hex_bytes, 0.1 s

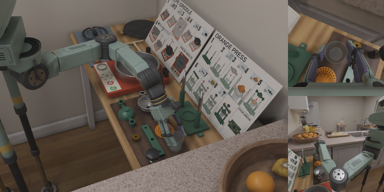R 132 877 785, 43 81 -41, -68 -1 -73, 53. Base. Camera 947, 1 65 76, 100 -1 0

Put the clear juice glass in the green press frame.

81F7DA7898348007BBA29800800800
